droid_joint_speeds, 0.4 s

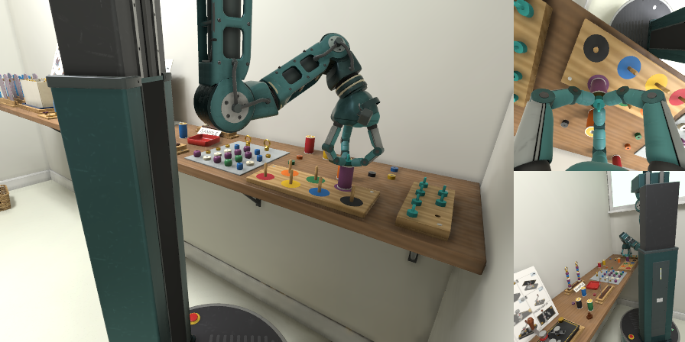R joints -31 -9 127 -39 -100 -126, 326 67 69, -1 -4 -100, -80 60 -1, 15, tips 0 -17 136, 13 8 136, -13 8 136. Torso joints 715. Base. Camera 119 -526 278, 1 93 -36, 100 0 3

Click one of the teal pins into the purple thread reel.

[-0.21, 0.15, 0.28, -0.03, -0.31, -0.28, 0.73, 0.000, -0.031, 0.002, 0.029, 0.019, 0.001, -0.030, 0.018, 0.001, 0.000, 0.000, 0.000, 0.000]
